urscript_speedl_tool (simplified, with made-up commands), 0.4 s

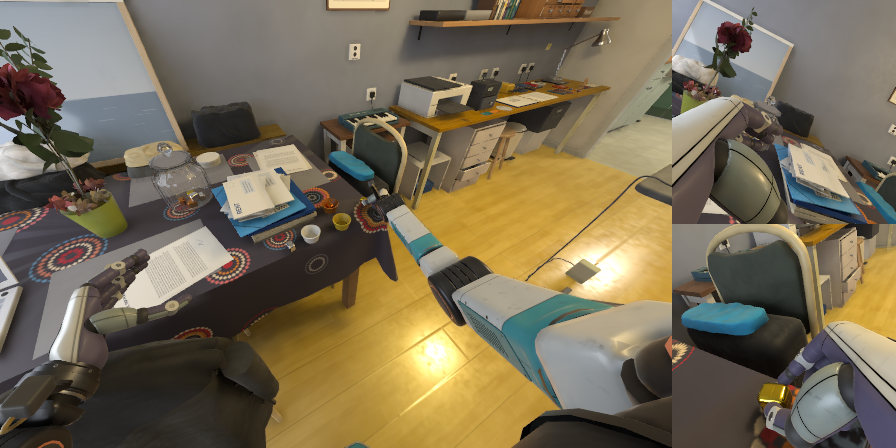R 119 542 698, -58 63 52, 69 4 72, 4, tips 15 34 121, 15 69 123, 6 36 84, -8 30 76, -18 32 68. L -287 317 203, 49 30 82, 78 28 -57, 93, tips 15 10 122, 21 -103 119, 4 -105 123, -13 -106 119, -28 -101 98. Camera 570, 0 69 72, 100 0 0

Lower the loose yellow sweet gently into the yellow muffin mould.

right: speedl(in_tool([0.079, -0.048, -0.072, 0.05, -0.03, 0.00]), a=5)
right: rq_move(255)
right: set_thumb([0.000, 0.000, 0.000])
right: set_index([0.000, 0.000, 0.000])
right: set_middle([0.000, -0.002, -0.011])
right: set_ring([0.000, -0.002, -0.007])
right: set_little([0.000, -0.002, -0.009])
left: speedl(in_tool([0.000, 0.000, 0.000, 0.00, 0.00, 0.00]), a=5)
left: rq_move(0)
left: set_thumb([0.000, 0.000, 0.000])
left: set_index([0.000, 0.000, 0.000])
left: set_middle([0.000, 0.000, 0.000])
left: set_ring([0.000, 0.000, 0.000])
left: set_little([0.000, 0.000, 0.000])
